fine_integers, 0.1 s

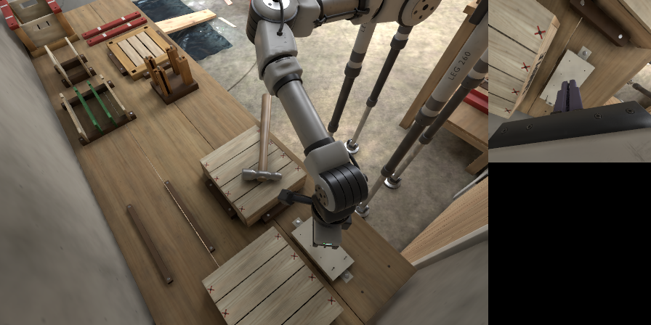R 711 241 66, 0 0 -100, -69 -72 0, 2. Base. Camera 932 329 686, -27 -47 -84, -81 59 -7
71056,24058,6605,29153,-11699,-22,248,0,0,0

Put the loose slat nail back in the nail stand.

71128,24582,4026,29199,-11704,17,20,3,-14,0
